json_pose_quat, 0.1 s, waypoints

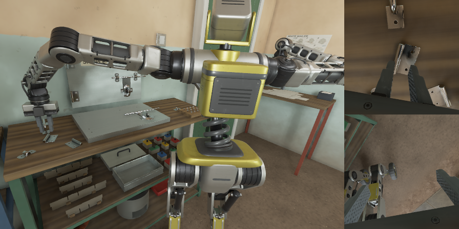R 292 -362 255, 0 0 -100, 0 -100 0, 110. L 75 713 50, 0 -1 -100, 34 -94 1, 24. Base. Camera -603 198 415, 93 -4 -36, -2 -100 6
{"right": {"position": [0.292, -0.362, 0.255], "rotation": [0.000, -1.000, -0.001, 0.000], "gripper": 0.110}, "left": {"position": [0.075, 0.713, 0.050], "rotation": [0.004, 0.985, 0.173, 0.000], "gripper": 0.024}, "base": [0.000, 0.000, 0.000]}

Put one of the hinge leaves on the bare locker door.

{"right": {"position": [0.293, -0.362, 0.255]}, "left": {"position": [0.072, 0.721, 0.038], "rotation": [0.000, 0.987, 0.161, -0.001]}}
